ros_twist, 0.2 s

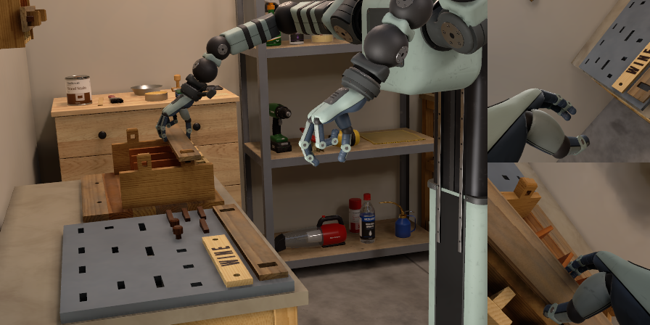R 459 -546 157, -1 -1 -100, 99 -15 0, 51, tips 13 7 105, 19 71 106, 5 70 105, -8 37 47. L 473 346 270, 0 0 -100, -98 19 0, 35, tips 13 -16 104, 20 -63 105, 5 -63 105, -8 -34 55. Base. Camera 1040 1363 540, -37 -90 -23, -92 39 -5

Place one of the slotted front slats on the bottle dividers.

right_twist: {linear: {x: -0.001, y: 0.002, z: -0.066}, angular: {x: 0.00, y: 0.00, z: 0.00}}
right_gripper: {position: 0.036}
right_thumb: {thumb_x: 0.000, thumb_y: 0.009, thumb_z: -0.005}
right_index: {index_x: 0.000, index_y: 0.000, index_z: 0.000}
right_middle: {middle_x: 0.000, middle_y: -0.005, middle_z: -0.005}
right_ring: {ring_x: 0.000, ring_y: 0.000, ring_z: 0.000}
left_twist: {linear: {x: 0.000, y: 0.000, z: 0.000}, angular: {x: 0.00, y: 0.00, z: 0.00}}
left_gripper: {position: 0.034}
left_thumb: {thumb_x: 0.000, thumb_y: 0.000, thumb_z: 0.000}
left_index: {index_x: 0.000, index_y: 0.000, index_z: 0.000}
left_middle: {middle_x: 0.000, middle_y: 0.000, middle_z: 0.000}
left_ring: {ring_x: 0.000, ring_y: 0.000, ring_z: 0.000}
cmd_vel: {linear: {x: 0.000, y: 0.000}, angular: {z: 0.00}}
